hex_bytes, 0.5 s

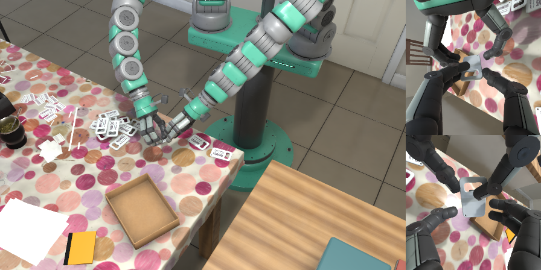R -127 987 824, 41 68 -61, -23 -57 -79, 52, tips 0 -35 132, 12 33 133, -12 33 133. L -91 965 833, -68 67 -30, 37 66 65, 27, tips 0 23 145, 12 -14 144, -12 -28 147. Camera 1879, 0 76 65, 100 0 0

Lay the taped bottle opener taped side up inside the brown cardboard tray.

73280D6F380080080094C80080080080080080080080080072274385081D7E3662E6E800800800800800800800800800
